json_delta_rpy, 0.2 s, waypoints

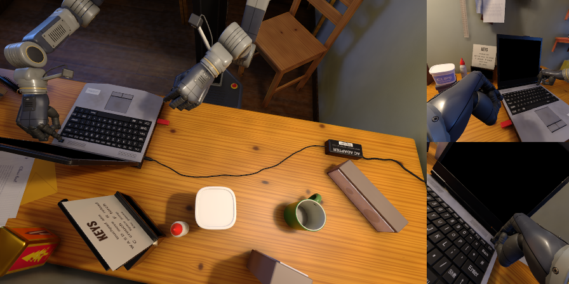R 665 -377 47, 30 6 -95, 93 19 31, 0, tips 21 44 81, 17 47 124, 6 44 74, -10 40 66, -22 38 60. L 544 -33 160, 14 -72 -68, -96 6 -26, 0, tips 21 -44 80, 17 -48 125, 6 -43 74, -10 -40 66, -22 -39 60. Base. Camera 854 127 631, -39 -2 -92, -14 99 3

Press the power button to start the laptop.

{"right": {"position": {"x": 0.0, "y": 0.0, "z": -10.0}, "rotation": {"roll": -0.2, "pitch": -0.4, "yaw": -0.2}, "thumb": {"thumb_x": 0.4, "thumb_y": 0.8, "thumb_z": 0.2}, "index": {"index_x": -0.1, "index_y": 0.7, "index_z": 0.6}, "middle": {"middle_x": 0.0, "middle_y": 0.0, "middle_z": -0.1}, "ring": {"ring_x": 0.0, "ring_y": 0.0, "ring_z": 0.2}, "little": {"little_x": 0.1, "little_y": 0.0, "little_z": 0.7}}, "left": {"position": {"x": -0.1, "y": 0.5, "z": 0.0}, "rotation": {"roll": 0.2, "pitch": -0.4, "yaw": -0.3}, "thumb": {"thumb_x": 0.8, "thumb_y": -0.3, "thumb_z": 0.0}, "index": {"index_x": 0.0, "index_y": 0.1, "index_z": -0.2}, "middle": {"middle_x": 0.0, "middle_y": 0.0, "middle_z": -0.1}, "ring": {"ring_x": 0.0, "ring_y": 0.1, "ring_z": 0.3}, "little": {"little_x": 0.3, "little_y": 0.1, "little_z": 0.5}}, "base": {"forward": 0.0, "left": -0.1, "turn_left": -0.1}}
